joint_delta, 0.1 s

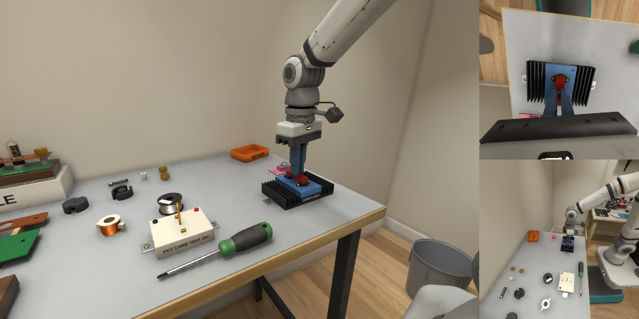R joints 12 6 122 0 52 168, 449 -80 886, 0 0 -100, 0 100 0, 7. Torso joints 341. Base. Camera 128 344 1107, 74 -57 -35, -62 -78 -3

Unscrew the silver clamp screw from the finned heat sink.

R501500500500500434493
